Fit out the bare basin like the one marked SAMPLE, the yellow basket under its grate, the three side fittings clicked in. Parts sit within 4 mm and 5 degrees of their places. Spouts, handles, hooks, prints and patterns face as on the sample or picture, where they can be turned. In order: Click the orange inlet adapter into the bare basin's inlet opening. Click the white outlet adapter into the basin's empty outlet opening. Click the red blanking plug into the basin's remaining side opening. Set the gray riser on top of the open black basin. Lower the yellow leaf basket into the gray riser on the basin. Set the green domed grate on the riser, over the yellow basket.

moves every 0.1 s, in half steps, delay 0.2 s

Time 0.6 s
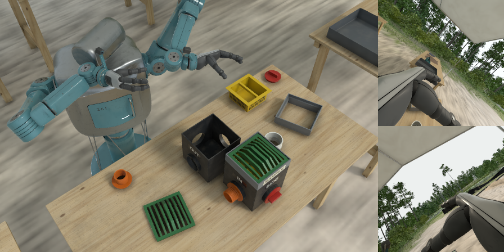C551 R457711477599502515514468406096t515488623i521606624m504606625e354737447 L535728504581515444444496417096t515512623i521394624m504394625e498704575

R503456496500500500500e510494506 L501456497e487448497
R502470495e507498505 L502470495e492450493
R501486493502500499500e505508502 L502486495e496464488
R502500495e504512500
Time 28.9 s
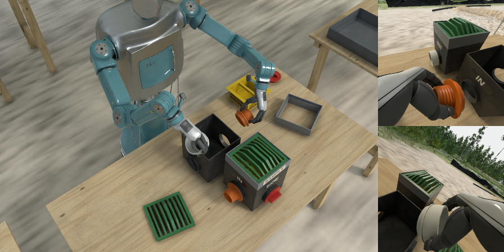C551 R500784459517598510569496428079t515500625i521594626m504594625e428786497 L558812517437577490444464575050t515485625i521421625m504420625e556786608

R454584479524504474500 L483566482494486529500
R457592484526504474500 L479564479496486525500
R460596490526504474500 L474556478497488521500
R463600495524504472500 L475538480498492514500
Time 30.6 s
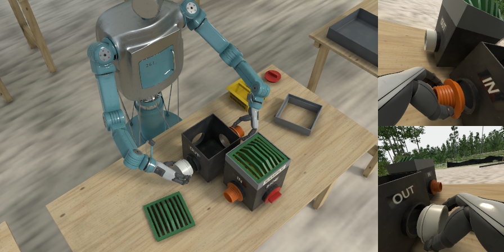C551 R484833459560566546560500420079t515500625i521594626m504594625e407816518 L549833508420554475446450567050t515485625i521421625m504420625e546798604

R516500510 L484498488
R516500510 L484500488
R514498512e494502501 L486502490
R514498512e490500500 L486500490
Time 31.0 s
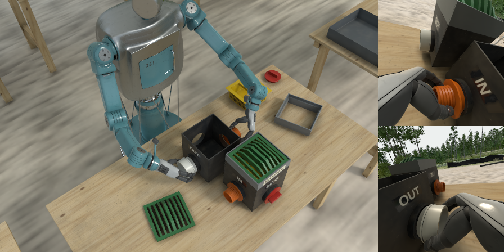C551 R488833461561564547561501420079t515500625i521594626m504594625e409817519 L545832505420554476446450568050t515485625i521421625m504420625e545798602

R512500510 L487500492
R511502508 L489500492
R511502508 L489502494
R512504510 L487502492
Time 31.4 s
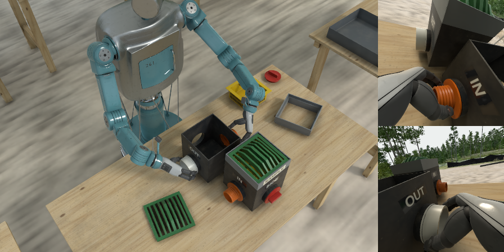C551 R491833463561564547560501420079t515500625i521594626m504594625e408817519 L542832503420555476446450568050t514485624i521421625m504420626e544798601

R514504514 L482502491
R519506515e498504502 L480504489
hold
R516506514t505548493i500469498m501484498
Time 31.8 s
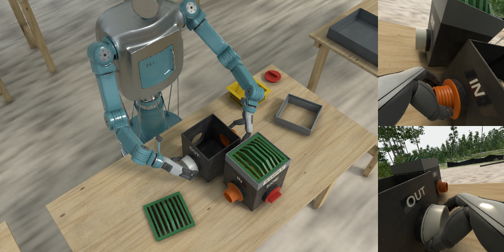C551 R491833464561564546560501420079t513500624i520594626m503594625e408817519 L542832503420555476445450567050t512485624i520421625m503420626e544798600

R509504509 L489502496498502500500
R503504504 L496500501
R498502500 L501500504
R493500497 L505498505
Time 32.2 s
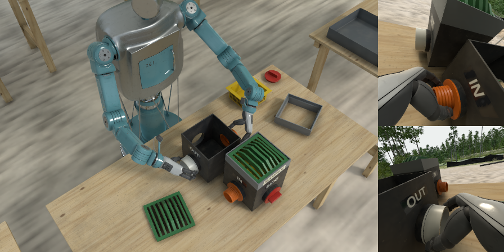C551 R491833464561564547560501420079t512500624i520594626m503593625e407816518 L542832503420555476445450567050t512486624i520421625m503420625e544798600

R493500497 L507498505
R493498495 L507498505
hold
hold
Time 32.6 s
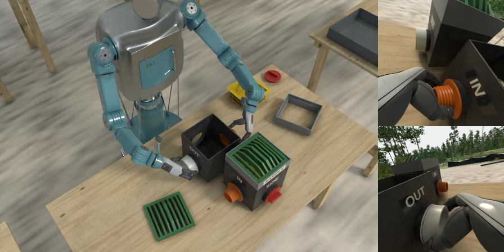C551 R491833464561564547561501421079t514500624i521594626m504593625e407817518 L542832503420555476446451568050t514486624i521421625m504420625e544799601

R497498496t502548493 L504498501502500500500t503465491i500523495m501513497
R500500500 L502498500t501488498i500508499m500504499
Lt500501500i500499500m500499500
L502498502t500501500i499499500m500499500
L513494506t500501500i500498500m500498500
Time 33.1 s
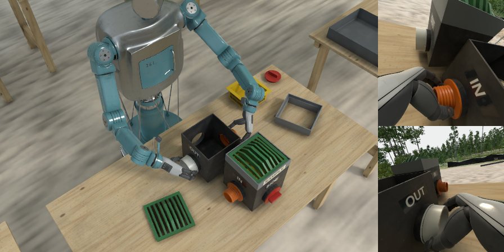C551 R491833464561564547561501421079t514500624i521593626m504593625e407817518 L542832503420555476446450568051t514486624i521421625m504420625e544798601

L524490513t500501500i500498500m500498500
L537486521t500505500i500495500m500495500
R500500502 L548480523t501510500i500490500m500490500
R500500512500506500500t501548493 L559464515498500500500i500491500m500491500
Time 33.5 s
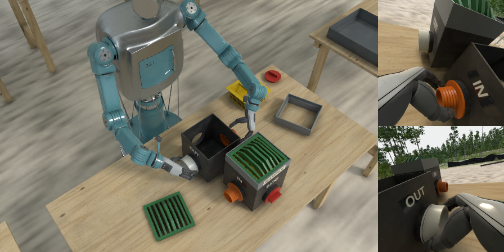C551 R491833464561564547561501421079t514500624i521593626m504593625e407817518 L545831505420555476446450568057t514489624i521418625m504417626e545798601

R500500526500512500500 L566452506t501505500i500496500m500495500
R499502547498522500500 L563450503t500501500m500501500
R499502563498528500500e462534568 L555454502i500501500
R503502576500532498500e450532572 L541466502t500499500
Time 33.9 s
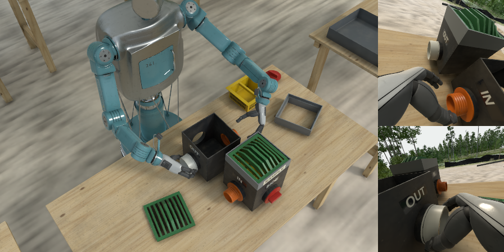C551 R491833466562564545557501418079t513500624i520594626m504593625e405818521 L556824507420555476446451568075t515498624i521409625m504408626e549792601

R506502582500534498500e457528575 L526478500
R509502586500534498500e472524581 L512490500
R511502585498532498500e487520585
R512502581498532498500e496516583
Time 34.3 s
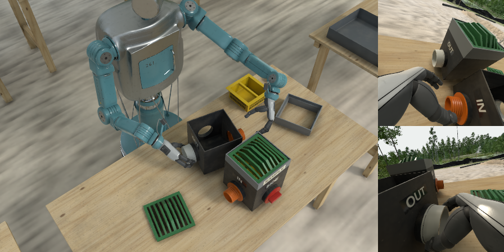C551 R491833481571564527535501406079t513500624i520594626m504594625e398825536 L566817508420555476446451568073t515497624i521409625m504409626e552785597

R513502575500530498500e503510576
R511502557500522500500e505504560
R510500541500514500500e507502544
R508500523e504500524
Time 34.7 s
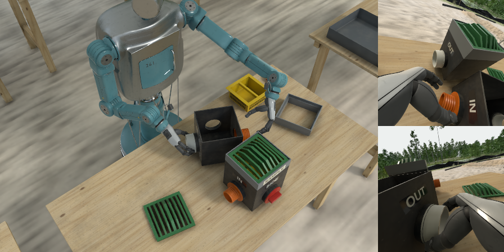C551 R493833496576564511513501401079t513500624i520594626m504594625e396828552 L566816508420555476446451568073t515497624i521409625m504409626e552784597

R503500510498502498500e501500510
hold
hold
hold
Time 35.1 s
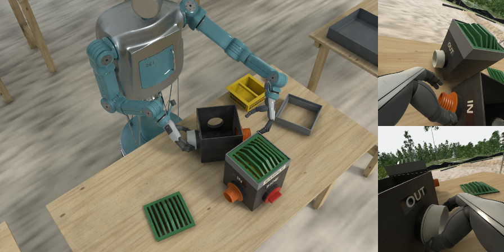C551 R494833500577564507508501400079t513500624i520594626m504593625e397828558 L566817508420555476446451568073t515497624i521409625m504409626e552784597

Rt500525500i500484501m501492500e493500493
R500502502500500498500t501500500i500500501m500499500
Rt500499500i500501500m500501500e487500484
R498500500498500500500t500499500i500501500m500501500
R486494498498498502500t500499500i500501500m500502500e473496472
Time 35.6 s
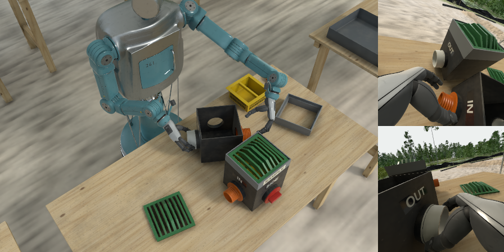C551 R494833500577563507508501400081t513499624i520595626m504594625e397828557 L566817508420555476446451568073t515497624i521409625m504409626e552784597

R471488496t500498500i500502500m500502500e458492464
R455480495500500500500t500492499i500508499m500509500e447490472
R447478496t501491499i500508499m500510500e447490486
R453478497i501506499
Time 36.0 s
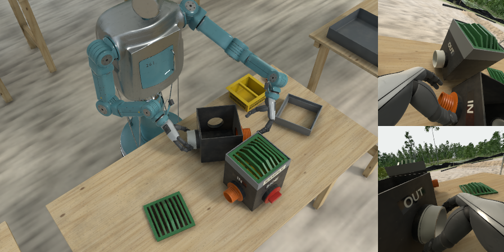C551 R491832500577564507509500400085t514497624i520597626m504597625e391828552 L566816508420555476446451568073t515497624i521409625m504409626e552784597

R467480497
R483488496t501500500
R494496499m501500500 L502500500
hold
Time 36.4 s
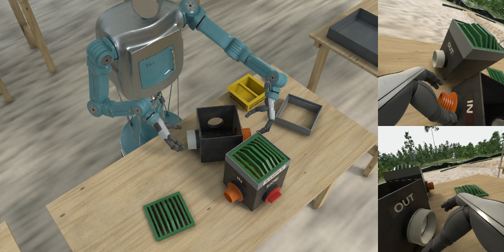C551 R482827499577564507508501400096t514488623i521605624m503606625e382826550 L566816508420555476446451568073t515497624i521409625m504409626e552784597

hold
hold
hold
R505486493501500504500t500510501i500490501m500494500 L505502507506498499500t500495500i500505500m500505500
R510468484501500508500t500516501i500485501m500489500 L513504516512494496500t500489500i500511500m500511500
